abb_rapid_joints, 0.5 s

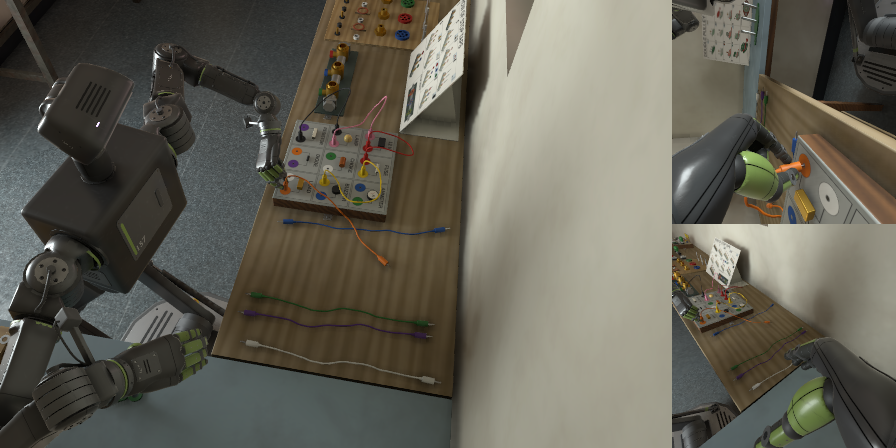R joints 72 74 -25 106 -52 97 -163, 320 -278 378, -31 38 -87, 77 64 1, 96, tips 15 -12 123, 21 106 124, 4 106 125, -13 107 122, -28 104 102. L joints 102 125 -118 126 123 -58 -129, 252 364 70, 61 -11 -78, 18 98 0, 0, tips 18 -37 124, 16 -58 126, 6 -45 63, -10 -43 56, -22 -42 51. Torso joints 397. Base. Camera 698 -531 1247, -18 56 -81, 94 33 2
T_ROB_R: MoveAbsJ [71.8,74.1,-24.6,106.0,-52.1,97.2,-162.6], vmax, fine, tool0;
T_ROB_R: g_MoveTo 96.0;
T_ROB_R: Set_thumb [14.9,-12.1,123.1];
T_ROB_R: Set_index [21.1,105.7,124.2];
T_ROB_R: Set_middle [4.0,106.3,125.3];
T_ROB_R: Set_ring [-12.5,106.7,121.6];
T_ROB_R: Set_little [-28.1,104.4,102.2];
T_ROB_L: MoveAbsJ [102.3,125.3,-118.1,126.4,123.3,-57.9,-128.7], vmax, fine, tool0;
T_ROB_L: g_MoveTo 0.0;
T_ROB_L: Set_thumb [18.1,-36.9,123.8];
T_ROB_L: Set_index [16.2,-58.4,125.6];
T_ROB_L: Set_middle [6.3,-45.3,62.9];
T_ROB_L: Set_ring [-10.2,-42.9,55.9];
T_ROB_L: Set_little [-22.0,-41.6,50.9];
Set_torso [396.7];
Set_base [0.0,0.0,0.0];

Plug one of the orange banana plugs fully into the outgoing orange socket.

T_ROB_R: Set_thumb [14.9,-12.0,123.1];
T_ROB_R: Set_index [21.1,105.6,124.3];
T_ROB_L: MoveAbsJ [95.5,109.7,-105.9,123.4,121.7,-68.0,-102.2], vmax, fine, tool0;
T_ROB_L: g_MoveTo 5.1;
T_ROB_L: Set_thumb [16.4,-33.6,123.7];
T_ROB_L: Set_index [16.0,-60.6,125.5];
T_ROB_L: Set_middle [6.2,-45.3,63.6];
T_ROB_L: Set_ring [-10.3,-43.3,56.3];
T_ROB_L: Set_little [-21.7,-41.6,51.0];
Set_base [0.0,0.2,0.0];
